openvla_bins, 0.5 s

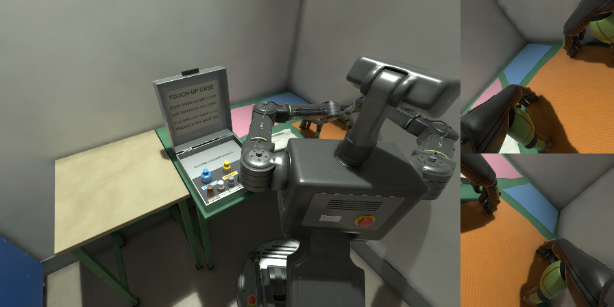R 577 -163 1177, 4 71 71, -51 -60 62, 81, tips 14 -2 124, 21 94 126, 4 95 125, -13 93 121, -28 94 107. L 413 -105 1116, 0 73 69, 20 67 -71, 80, tips 14 1 124, 21 -94 125, 4 -94 125, -13 -93 122, -27 -91 108. Base. Camera 1497, -1 -73 -68

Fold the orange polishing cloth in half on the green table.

128 128 128 128 128 128 163 128 132 128 127 124 128 128 125 128 128 126 128 128 126 129 128 128 128 128 128 128 166 128 120 129 128 133 129 128 130 128 128 132 128 128 131 129 128 128 128
